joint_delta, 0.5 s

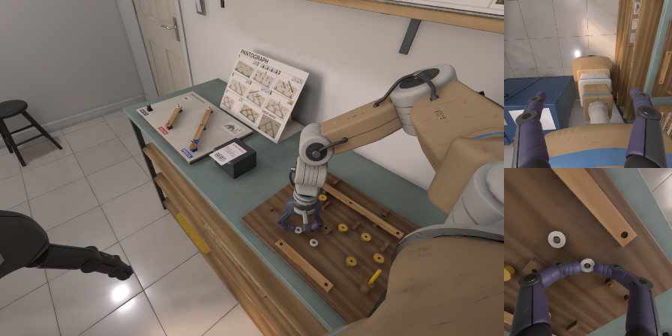R joints 84 61 -121 101 -55 -10 84, 309 -424 17, 0 0 -100, 71 70 0, 16, tips 0 -18 130, 0 15 130. L joints 127 2 -89 104 -82 37 -74, 283 48 351, -1 0 -100, 0 -100 0, 126, tips 0 75 146, 0 -74 147. Torso joints 581. Base. Head -40 42. Camera 81 -57 637, 57 -48 -67, -64 -77 0

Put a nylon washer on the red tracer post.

R563522494548451513526485t500504498i500495498 L498501500503501498502500 T501 B500500500 E500500
